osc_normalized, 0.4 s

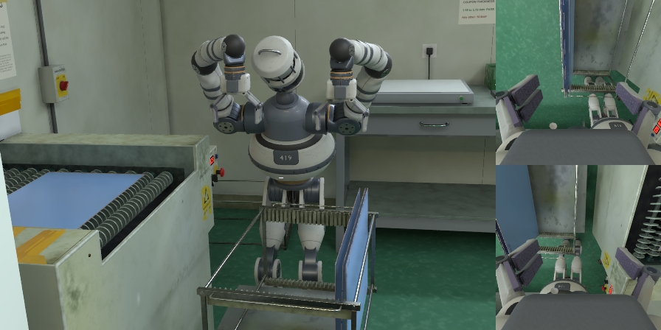R 437 -91 288, 1 0 -100, 0 -100 0, 120. L 460 226 273, 1 0 -100, 0 -100 0, 120. Camera 2203 349 686, -93 -22 -28, -22 98 -4

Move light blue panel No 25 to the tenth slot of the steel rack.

[0.009, 0.002, -0.003, 0.004, 0.017, 0.000, -1.00, 0.010, -0.002, -0.014, 0.005, 0.025, -0.001, -1.00]
